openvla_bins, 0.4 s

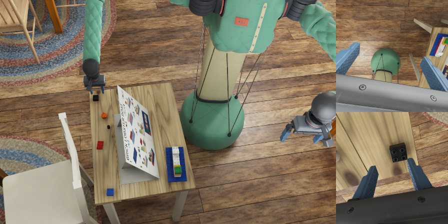R -406 -118 1737, -4 55 84, -99 6 -9, 53. L 474 97 1092, -4 55 84, -100 -5 -2, 110. Base. Camera 1467, 5 -55 -84

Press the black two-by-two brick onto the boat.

119 136 131 128 128 128 124 128 128 128 128 128 128 255 128 128 128
